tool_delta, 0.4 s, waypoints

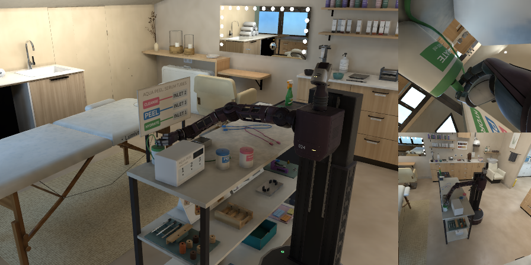R -227 726 1790, -100 2 -2, 2 -2 -100, 8, tips 14 30 104, 20 53 105, 5 48 103, -8 36 47, -18 35 43. Base. Camera 1713, 0 35 94, 100 0 0

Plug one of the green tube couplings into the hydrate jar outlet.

R502499498500500500492t502510497i499493498m500498500r500499500l500500500 B500500500
